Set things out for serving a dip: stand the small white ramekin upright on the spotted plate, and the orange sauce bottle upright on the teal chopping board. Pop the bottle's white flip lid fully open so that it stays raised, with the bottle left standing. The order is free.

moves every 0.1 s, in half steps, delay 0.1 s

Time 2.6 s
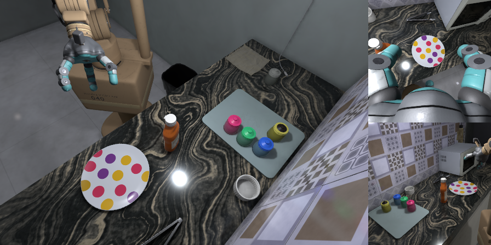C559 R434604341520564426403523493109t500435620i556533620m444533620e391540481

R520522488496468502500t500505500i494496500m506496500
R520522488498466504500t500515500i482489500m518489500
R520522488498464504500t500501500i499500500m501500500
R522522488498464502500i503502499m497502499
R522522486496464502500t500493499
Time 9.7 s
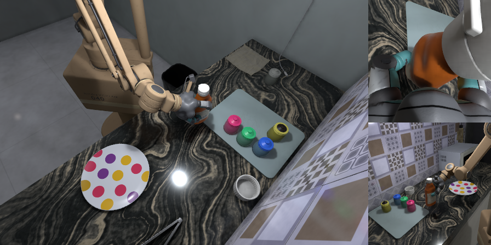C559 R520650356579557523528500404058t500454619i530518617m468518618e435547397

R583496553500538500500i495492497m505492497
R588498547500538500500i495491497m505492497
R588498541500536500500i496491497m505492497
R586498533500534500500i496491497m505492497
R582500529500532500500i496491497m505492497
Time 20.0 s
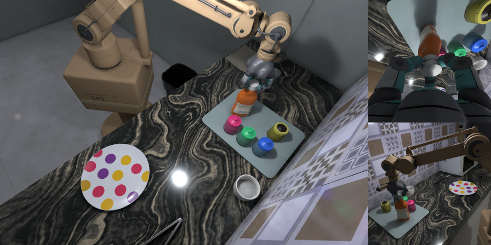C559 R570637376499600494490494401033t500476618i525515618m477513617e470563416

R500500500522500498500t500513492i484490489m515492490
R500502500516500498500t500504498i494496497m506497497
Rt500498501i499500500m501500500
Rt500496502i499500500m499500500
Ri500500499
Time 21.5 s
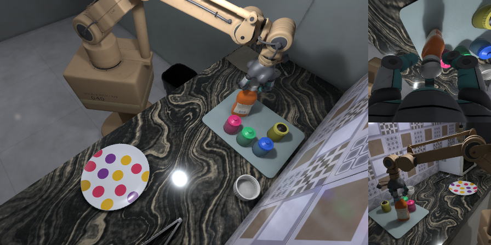C559 R570637376501600509490509401052t500465620i532519620m469518620e471565413

R498492494
R498492494
R498492494
R498492494
hold
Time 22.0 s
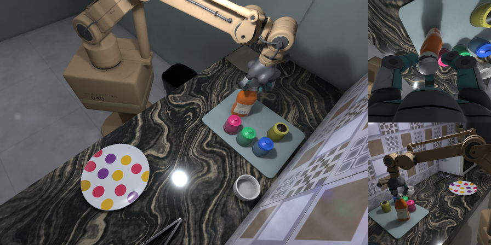C559 R570635374501600509490509401050t500465620i531518620m469518620e470565412

hold
hold
R500494494
R498490488
R496488482
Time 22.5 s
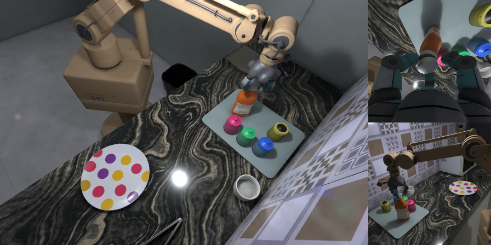C559 R570634373501600509490509401050t500465620i531518620m469518620e470565412

R496488478
R496486474
R496486474
R494486474
R494486472
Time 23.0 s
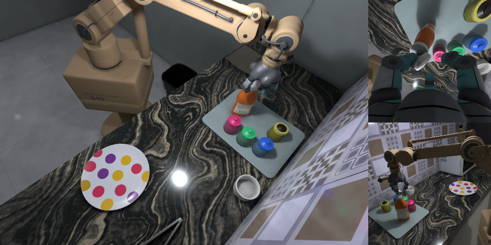C559 R569631367501600509490509401050t500465620i531518620m469518620e470567409

R494490470
R496494470
R496500470
R494504472
R496506478
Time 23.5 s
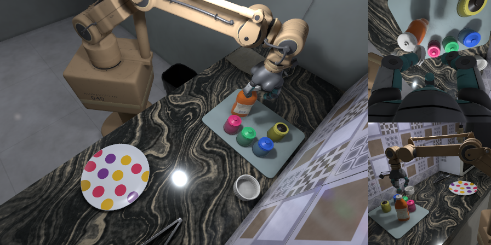C559 R568629359501600509490509401050t500465620i531518620m469518620e471570405

R498508486
R498508490
R498506490
hold
R498502498
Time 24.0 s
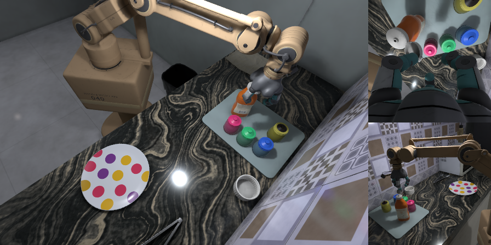C559 R567631355501600509490509401050t500465620i531518620m469518620e471572403

hold
hold
R500490498
R500482496498502498500i498499500m502499500
R494480484494504494500i495497500m505497500
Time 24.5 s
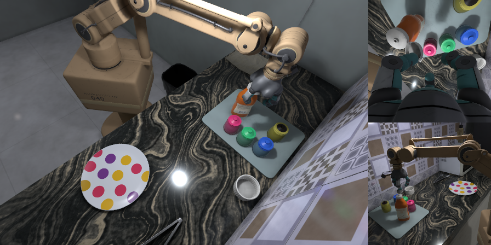C559 R567630354501600509490509401050t500465620i531518620m469518620e471572403

R490486470490508490500i492496500m508496500
R485508450486516486500t500501500i496498500m504498500
R481530434486522482500t500507498i494496497m506496497
R479542422486524480500t500501500i498499500m502499500
R477544420486524480500t500504500i496498500m504498500
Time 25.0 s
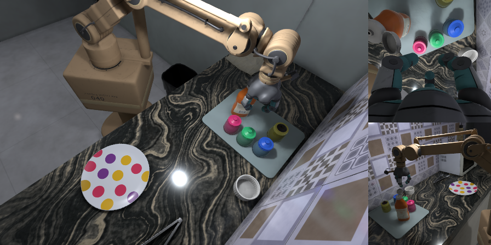C559 R564631344512599499479501402041t500466619i525515620m475515620e466566402

R475546418486526478500t500503501
R475546420486526476500t500504500
R477546418486524476500t500505500i498499500
R477546418488524476500t500505500
R477546418490524474500t500506497i492495495m508495495
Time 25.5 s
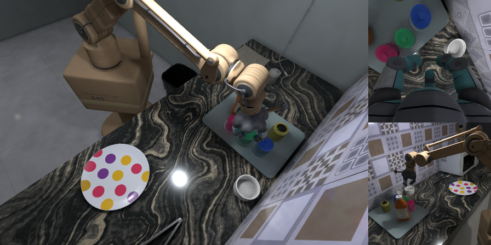C559 R558644321530594482456497410032t500471619i522513620m478513620e460564396

R477544420490524474500t500501500i499500500m501500500
R475544420492522474500t500501500
R475546418492522472500
R477544422492520472500
R479540430494518474500
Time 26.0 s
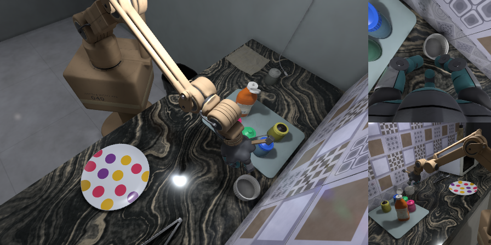C559 R551656299547582466437504422026t500475619i520512619m480512619e457570387

R483534440496514478500
R486528452496512484500
R490516470498508490500
R494508484498504494500
R498504492498502496500
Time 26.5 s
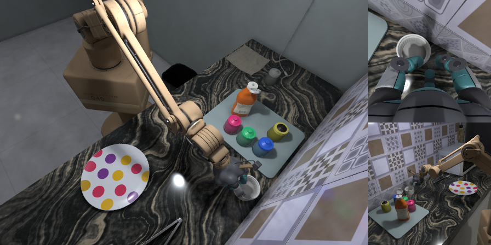C559 R547665284555571457430513430027t500476619i521512620m479512619e456578379

R500502496
hold
hold
hold
R504506500
R508514496
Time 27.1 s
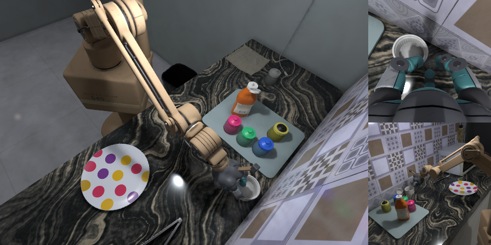C559 R547666282556570456429514431027t500476619i521512620m479512619e456579378

R514526490
R518536488
R516538490
R510532494
R506530496
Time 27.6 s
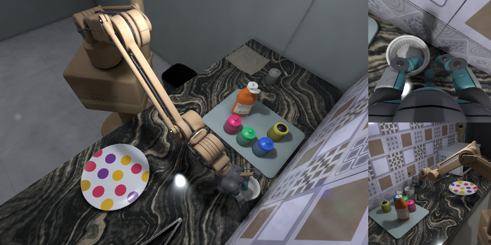C559 R551674280556570456429514431027t500476619i521512620m479512619e459589376

R504528496
R504524496
R502518498
R500508500
R500502500
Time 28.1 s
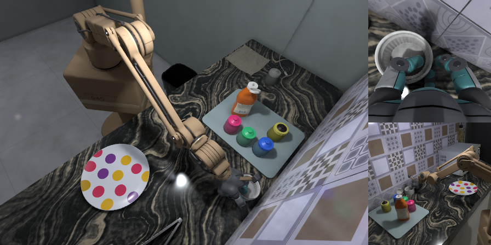C559 R552680279556570456429514431027t500476619i521512620m479512619e461594374

Rt500501500i498499500m501499500
Rt500504500i495497502m504497502
Ri494497503m505497503
Rt500504500i494496501m506496502
Rt500505500i493496499m507496500
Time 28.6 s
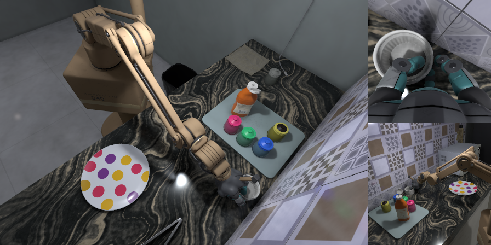C559 R552681279556570456429514431022t500479619i518511623m481511623e461594374

hold
Rt500505500m505497498
Rt500505500
Rt500505500i498499499
Rm498501501
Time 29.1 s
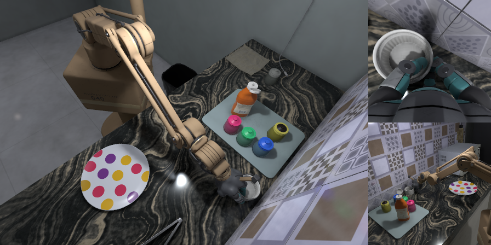C559 R552681279556570456429513431009t500484620i512507622m487508622e461594374

Rt500499500
hold
Rt500502499i502501501m501500500
Rt500511494i492495494m511494493
Rt500517488i482490485m521488483
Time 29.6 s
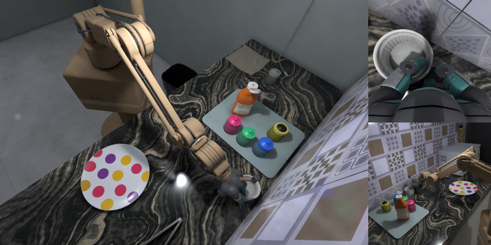C559 R552681279556570456429513431009t500485620i512507621m486508622e461594374

Rt500520484i476486477m526485476
Ri479488479m523487478
Ri480489481m521488481
Rm520489481
hold
hold
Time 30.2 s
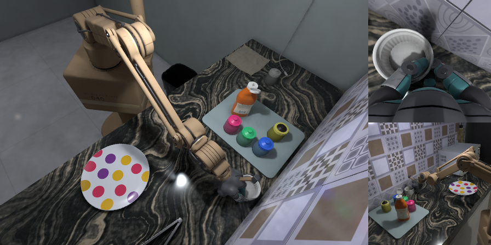C559 R552681279556570456429513431001t500487619i508505619m491505619e461594374

R498488502
R496476502
R494456502
R488438502
R472430504t500520484i482488482m518488482
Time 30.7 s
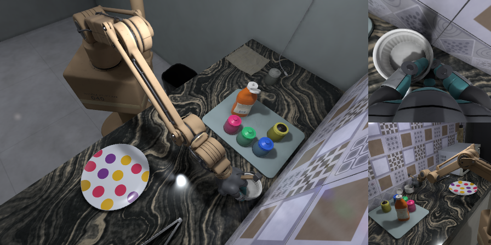C559 R551674279556570456429513431001t500487619i508505619m491505620e460591375

R452432506i482488482m518488482
R428452509502502498500i482488482m518488482
R408474511i482488482m518488483
R398490511500502500500i482488482m518488483
R394496513500502500500i483488482m518488483
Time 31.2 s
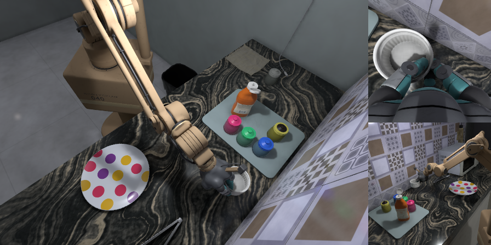C559 R534662281556570456428514432001t500487619i508505619m491505620e451573379

R396498513500502500500t500520483i483487482m518488482
R396500513i483487482m517488483
R396500511502502500500i483487482m517488483
R394500511i483487482m517488483
R394500511500502500500i483487482m517488483
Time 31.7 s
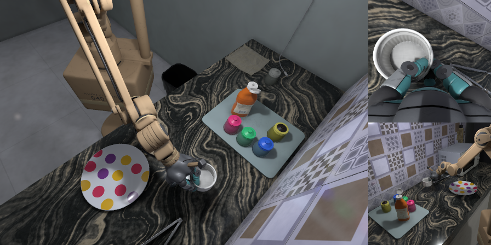C559 R505662285555570454427514433001t500487619i508505619m491505620e438562380

R394500513500504500500i483487482m517488483
R396500513t501521483i483487482m517488483
R396500511i484487482m517488483
R396498511502502500500i484487482m517488483
R396498511t501521482i484487482m517487483
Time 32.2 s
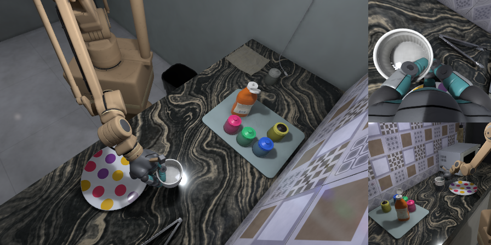C559 R477662288555570453426514434001t500487619i508505619m491505620e426555382

R396498513500502500500t501521482i484486482m516488483
R396500511t501521482i484486483m516488484
R396500511502504500500t501521482i484486483m516488484
R398500511t501521482i484486483m516488484
R406508511t501521482i484486482m516487484
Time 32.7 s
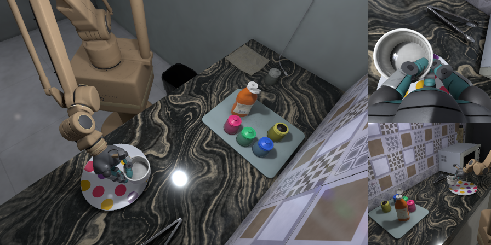C559 R449662291553570452424514436001t500487619i508505619m491505620e413551383

R414518511500502500500t501521482i484486483m516487485
R428526507t501521482i484486483m516487485
R442528505t501521482i484486483m516487485
R460524506i484486483m515488485
R476516504t501522481i484486482m514488485
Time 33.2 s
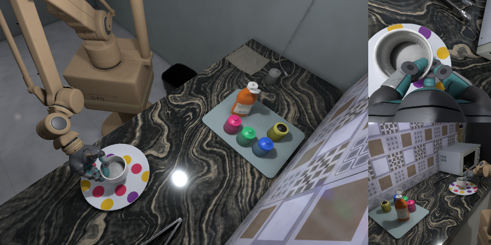C559 R428669294553569451424514437001t500487619i508505619m492505619e402554379

R490506502t501522481i484486482m514488485
Rt501522481i484486482m514488486
R500498502t501522481i485486483m513488487
Rt501522481i485486483m513488487
Rt501522481i485485483m513488487
R500498500t501522480i485485482m513488487
R500500500t501522481i485485483m512489488
R500508502t501522481i485485483m512489488
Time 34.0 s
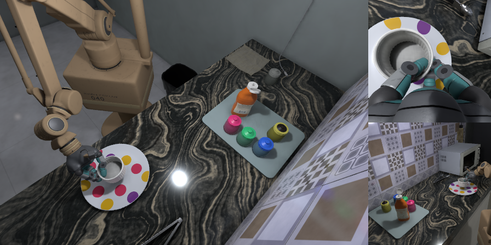C559 R427670294553570452424514437001t500487619i508505619m492505619e401555378

R498518502t501522480i485485483m512489488
R498526502t501522480i485485483m512489488
R498530502t501522480i485485483m511489488
R500526502t501523480i485485483m511489489
R500520500t501523480i485485483m511489489
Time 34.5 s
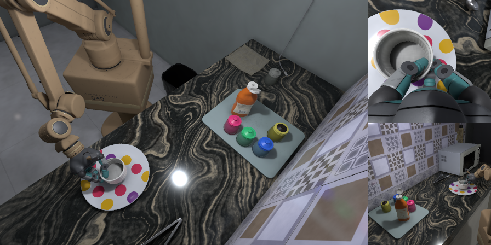C559 R426676294553570451424514437001t500487619i508505619m492505619e401559374

R500516502t501523480i485485483m511489489
R500514502t501523480i485485483m511489489
Rt501523480i485485483m510489490
R500502500t501518486i487490488m508493493
Rt500507496i496495496m502497498
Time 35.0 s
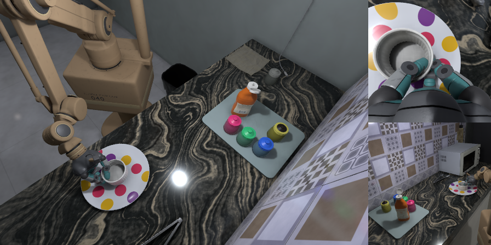C559 R426680294553570452424514437001t500487619i508505619m492505619e400562371

Rt500499500i499500500m499500500
Ri501500500
Rt500500499m499501501
Rt500500499i501500500
Rt500498499i501501501m497502502
Rt500493499i505503503m493504503
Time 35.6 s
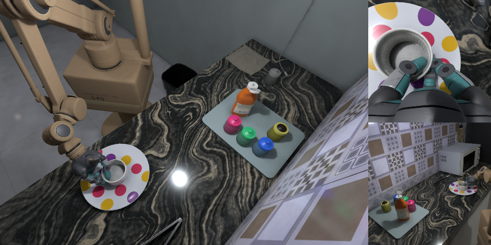C559 R426680294553570452424514437005t500483620i510506620m491505620e400562371

Rt500490499i509505500m486508500
Rt500492499i509505499m485508498
Rt500497500i508505499m488507498
Rt500502500i505503499m495503498
Rm500500501
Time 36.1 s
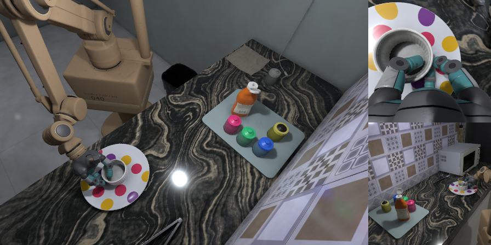C559 R426680294553570452424514437024t500475619i517510620m480511619e400562371

Rm502499500
Rm502499500
hold
hold
R498490502
R498480502
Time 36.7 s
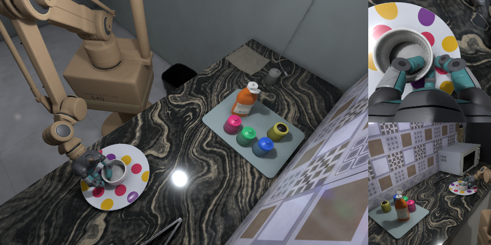C559 R426680294553570452424514437024t500478619i519511620m480511619e400562371

R496462504
R492446506t500498500i502501500m498501500
R488434514t500494500i505503500m495503500
R482428518t500491500i508505500m492504500
R472424524t500489500i510506500m490506500
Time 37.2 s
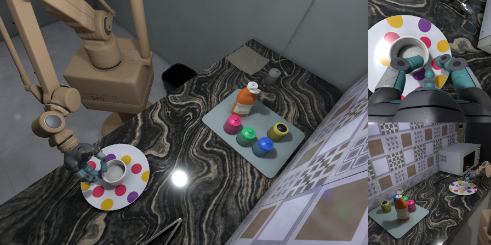C559 R424667296553570452424514437029t500475619i521512619m478513619e400553380

R466422530t500488500i511506500m489506500
R470430530t500488500i512507500m489507500
R476444526t500488500i512507500m489507500
R484464516t500488500i512507500m488507500
R490480510t500488500i512507500m488507500
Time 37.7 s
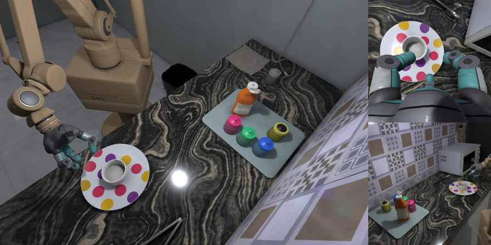C559 R417649304553570452424514437062t500458619i536521619m464521619e398541398

R494490504t500487500i512507500m488507500
Rt500487500i511507500m489507500
R500498500t500488500i511506500m489506500
hold
hold
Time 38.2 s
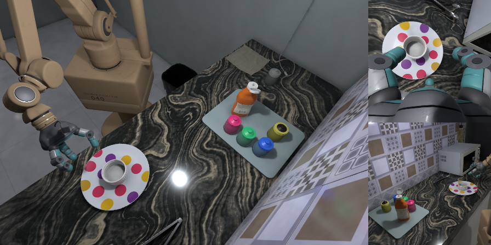C559 R416647304553570452424514437097t500440619i551529620m449529620e398539401

hold
hold
hold
hold
R500500500
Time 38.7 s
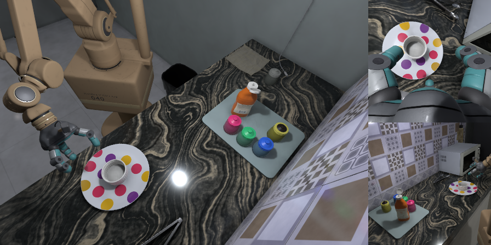C559 R416647304553570452424514437104t500437619i554531620m446531619e398539401

hold
hold
hold
hold
hold
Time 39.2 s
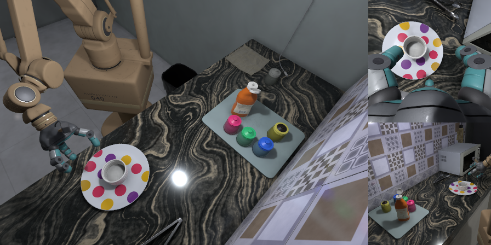C559 R416647304553570452424514437104t500437619i554531620m446531619e398539401

done
